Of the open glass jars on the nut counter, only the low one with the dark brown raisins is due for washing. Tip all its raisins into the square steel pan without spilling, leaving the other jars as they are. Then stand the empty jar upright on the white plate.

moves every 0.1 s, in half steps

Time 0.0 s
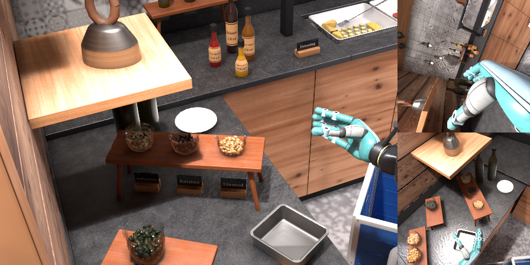C537 R564712535405485528523528593115t518487647i525624648m505625649r485625645l467623622e689718566

hold
R493498503502498502500
R485496505504494503500
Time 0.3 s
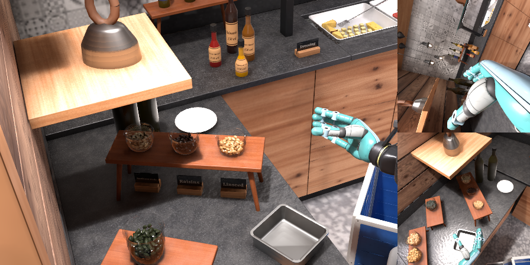C537 R564712535405484527522527593115t518487647i525624648m505625649r485625645l467623622e689718566

R464490510509488506500
R438486515517480509500
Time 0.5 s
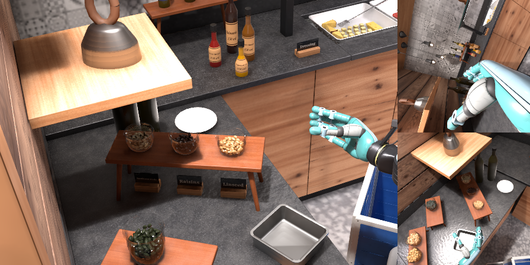C537 R562711536405483525520526594115t518487647i525624648m505625649r485625645l467623622e690718565

R406480524527470511500
R378476533537462511500
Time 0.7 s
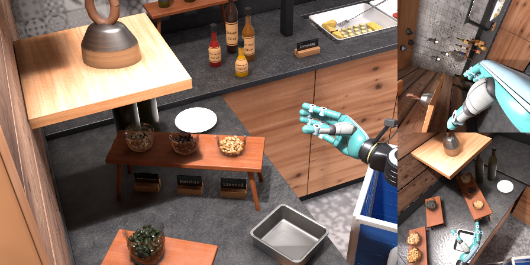C537 R557710537404479519515523596115t518487647i525624648m505625649r485625645l467623622e691719564

R361478540544456504500
R354484545548454494500
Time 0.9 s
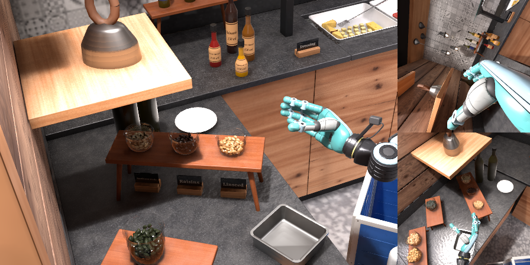C537 R544707540403474503500509600115t518487647i525624648m505625649r485625645l467623622e693719559

R355496551548454484500
R356508558548456472500
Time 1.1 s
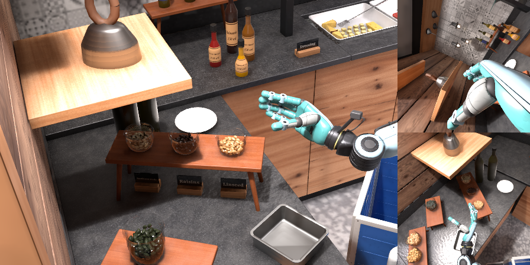C537 R532705543403477487487496599115t518487647i525624648m505625649r485625645l467623622e693718554

R362524569547460464500
R368536578545464455500
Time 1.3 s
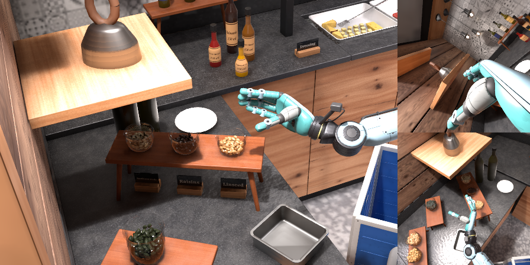C537 R520707547405489473474485595115t518487647i525624648m505625649r485625645l467623622e689717549

R376552590542468449500
R385562599537472442500
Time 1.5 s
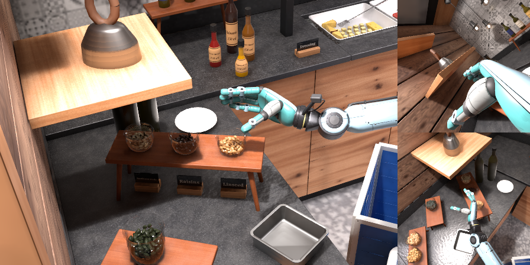C537 R512710551406501465465479591115t518487647i525624648m505625649r485625645l467623622e682716546

R395570609535476439500
R406574619532480437500
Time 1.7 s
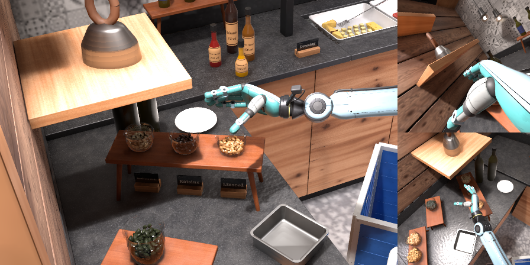C537 R501717560413524457452476585115t518487647i525624648m505625649r485625645l467623622e673716545

R418578630528484434500
R430584640526488432500
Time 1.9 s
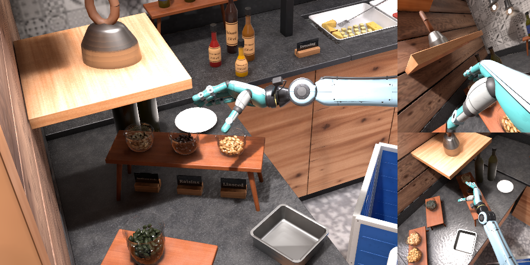C537 R494724569421543455443479579115t518487647i525624648m505625649r485625645l467623622e663715547

R444582640524494433500
R459576637521496439500
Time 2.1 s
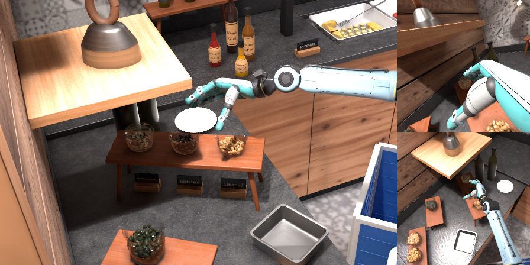C537 R490730578430556456438483577115t518487647i525624648m505625649r485625645l467623622e652715551

R470564623518500444500
R481552604514502454500
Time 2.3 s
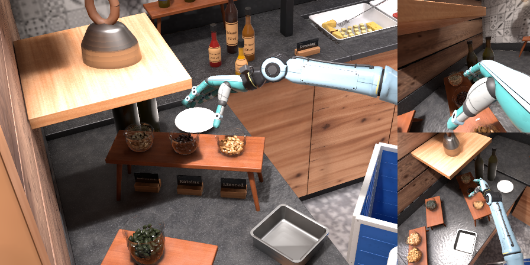C537 R487736589441569458435490575115t518487647i525624648m505625649r485625645l467623622e642717556

R490540579511502463500
R494526554509502475500
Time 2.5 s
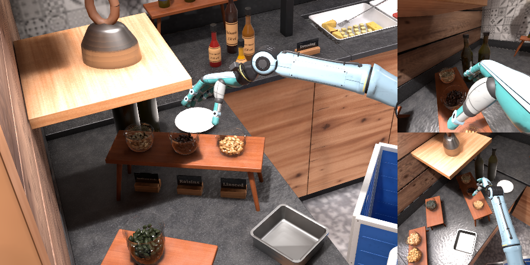C537 R486742599453579462435497576115t518487647i525624648m505625649r485625645l467623622e635719560

R498516534507502485500
hold
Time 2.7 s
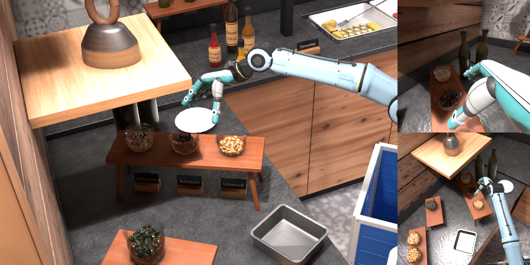C537 R486744603457582463435500576115t518487647i525624648m505625649r485625645l467623622e632720561

hold
hold
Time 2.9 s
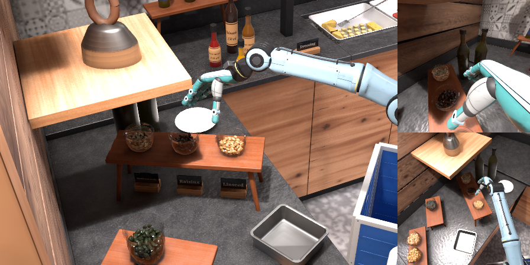C537 R486744604458583464435500576115t518487647i525624648m505625649r485625645l467623622e632720562

hold
R494506497
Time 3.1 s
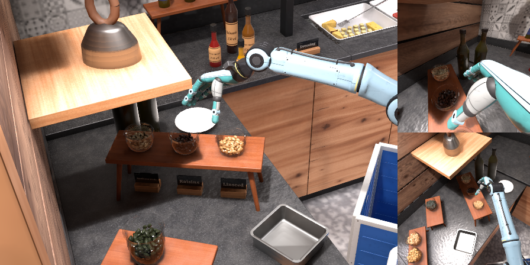C537 R486744604458583464435500576115t518487647i525624648m505625649r485625645l467623622e632720562

R489514494
R478530488
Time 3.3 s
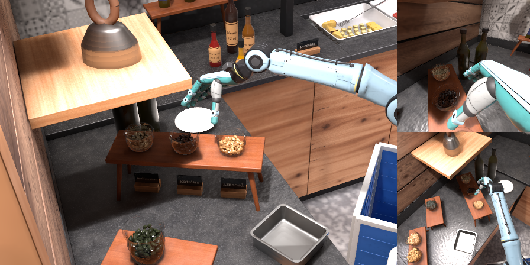C537 R485745603458583464435500576115t518487647i525624648m505625649r485625645l467623622e631720562

R469542482
R462552475
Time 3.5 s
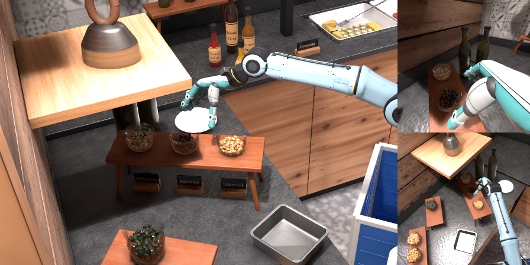C537 R483749602458583464435500576115t518487647i525624648m505625649r485625645l467623622e630721562

R461556471
R461554469
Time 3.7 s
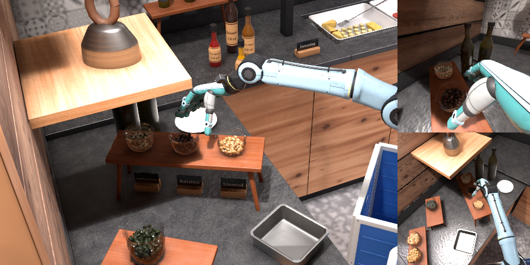C537 R479754599458583464435500576115t518487647i525624648m505625649r485625645l467623622e628722561

R464550471
R468544474
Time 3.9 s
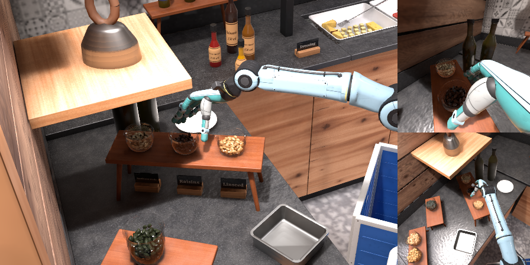C537 R476758597458583464435500576115t518487647i525624648m505625649r485625645l467623622e626722561

R473536479
R482526485
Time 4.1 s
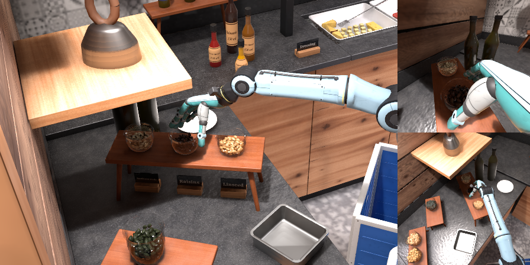C537 R474761595458583464435500576115t518487647i525624648m505625649r485625645l467623622e624723561

R490516490
R495508493
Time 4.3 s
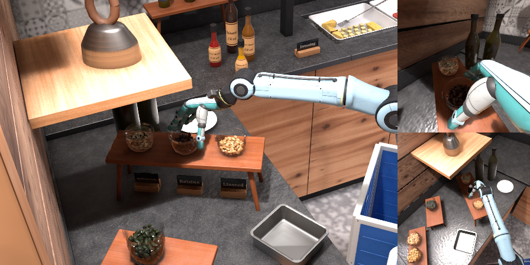C537 R473762595458583464435499576115t518487647i525624648m505625649r485625645l467623622e624723561

hold
hold
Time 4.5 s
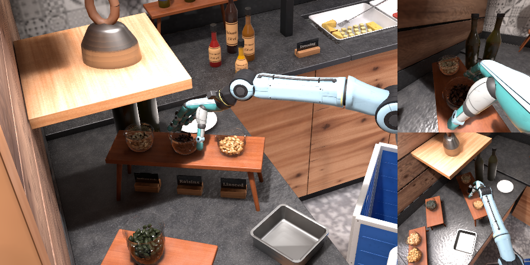C537 R473762594458583464435499576115t518487647i525624648m505625649r485625645l467623622e623723561

hold
Rt500502501i500498501m500498500r500498500l500499501
Rt500505501i500495501m500495500r500495500l500497502
Rm500495500r500495500
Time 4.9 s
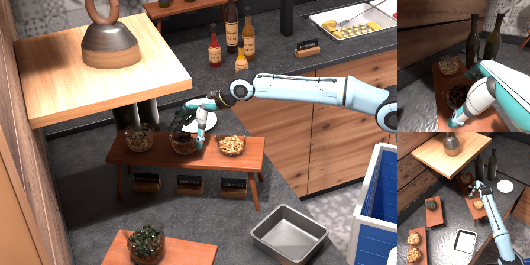C537 R473762594458583464435499576115t518490648i525621649m505623649r485623645l467622623e623723560

Rt500506500i500495500m500495500r500495500l500497501
Rt500505500i500496500m500495500r500495500l500496502
